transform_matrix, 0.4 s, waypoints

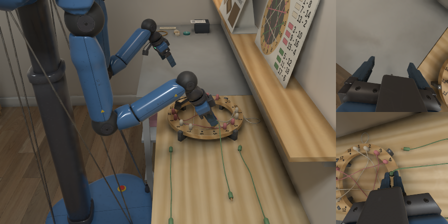R 500 -138 867, 49 11 -86, -5 -99 -15, 13. L 388 404 903, 42 20 -89, 37 -93 -3, 94. Base. Camera 215 -1175 1578, 9 84 -53, 99 -12 -2
right matrix: 0.869 -0.048 0.493 0.500 -0.115 -0.988 0.106 -0.138 0.481 -0.149 -0.864 0.867; gripper: 0.013
left matrix: 0.829 0.367 0.421 0.388 0.312 -0.930 0.196 0.404 0.464 -0.031 -0.886 0.903; gripper: 0.094
base: 0.000 0.000 0.000

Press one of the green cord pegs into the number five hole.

right matrix: 0.793 0.120 0.597 0.499 0.092 -0.993 0.077 -0.128 0.602 -0.006 -0.798 0.849; gripper: 0.000
left matrix: 0.829 0.367 0.421 0.388 0.312 -0.930 0.196 0.403 0.464 -0.031 -0.886 0.904
